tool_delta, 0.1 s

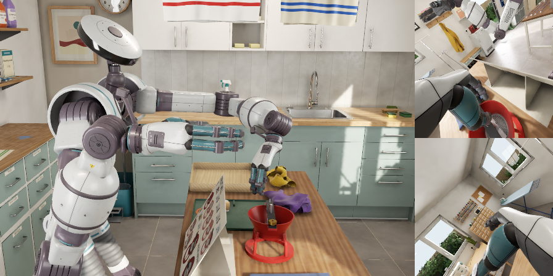R 26 219 881, 87 6 50, 50 -3 -87, 119, tips 21 -14 152, 30 130 154, 6 130 155. L 199 558 1393, 0 100 0, 43 0 90, 32, tips 22 -32 153, 34 -84 155, 9 -84 155. Base. Camera 1612, 0 26 97, 100 -1 0

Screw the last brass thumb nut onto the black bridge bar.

R500501499500500500500 L540541509501501488501t500500500i500499500m500500500 B500500500
